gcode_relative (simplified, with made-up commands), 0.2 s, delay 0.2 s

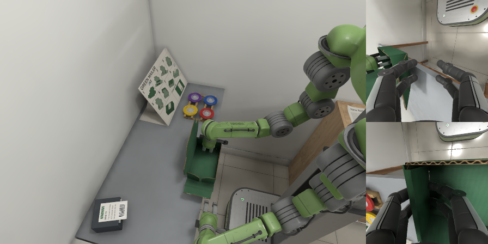R 442 -141 15, 3 -30 -95, 2 95 -30, 2, tips 19 -10 146, 18 8 143, -18 8 143, -18 -10 146. L 381 213 34, 5 -71 -70, 3 70 -71, 39, tips 18 27 147, 18 -28 147, -18 -28 147, -18 28 147. Base. Camera 401 540 1016, 17 -62 -77, -97 -25 -1

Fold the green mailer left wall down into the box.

T1 G91 G1 X0.0 Y0.0 Z0.0 A0.0 B0.0 C0.0 S0.0
T2 G91 G1 X13.0 Y-22.6 Z20.8 A3.0 B-0.3 C0.3 S39.3
